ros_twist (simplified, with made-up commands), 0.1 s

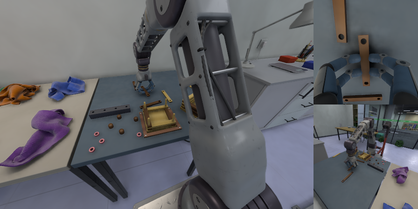R 913 29 5, 0 0 -100, 7 -100 0, 14, tips 18 -17 130, 18 13 130, -18 14 130, -18 -16 130. Base. Head -20 39. Camera 330 161 375, 73 -27 -63, -34 -94 0

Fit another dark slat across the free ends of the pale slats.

twist: {linear: {x: -0.145, y: -0.014, z: 0.143}, angular: {x: 0.00, y: 0.00, z: -0.11}}
gripper: {position: 0.000}
thumb: {thumb_x: 0.000, thumb_y: 0.000, thumb_z: 0.000}
index: {index_x: 0.000, index_y: 0.010, index_z: 0.007}
middle: {middle_x: 0.000, middle_y: 0.000, middle_z: 0.000}
ring: {ring_x: 0.000, ring_y: 0.000, ring_z: 0.000}
cmd_vel: {linear: {x: 0.000, y: 0.000}, angular: {z: 0.00}}
head: {pan: 0.00, tilt: 0.00}
